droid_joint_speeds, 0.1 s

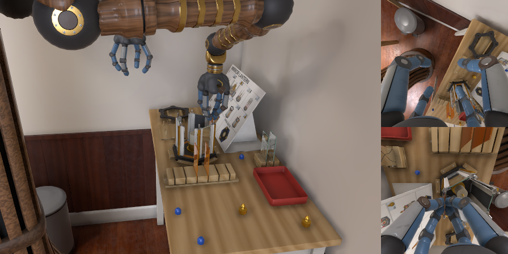R joints 21 94 -114 95 93 -66 -37, 667 -17 172, -1 -1 -100, -33 95 0, 3, tips 0 -11 178, 12 1 179, 1 12 178, -11 0 178. L joints 75 82 -89 130 84 -96 -85, 511 346 301, 0 0 -100, 76 65 0, 95, tips 0 58 179, 58 1 178, 0 -57 178, -57 0 179. Torso joints 410. Camera -122 -893 694, 55 71 -44, 80 -60 3

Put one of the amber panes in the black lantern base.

[-0.02, -0.08, -0.04, -0.04, -0.08, 0.03, 0.01, 1.00, 0.000, 0.000, 0.000, 0.000, 0.000, 0.000, 0.000, 0.000, 0.000, 0.000, 0.000, 0.000, 0.00, 0.00, 0.00, 0.00, 0.00, 0.00, 0.00, 0.51, 0.000, 0.000, 0.000, 0.000, 0.000, 0.000, 0.000, 0.000, 0.000, 0.000, 0.000, 0.000, 0.001]
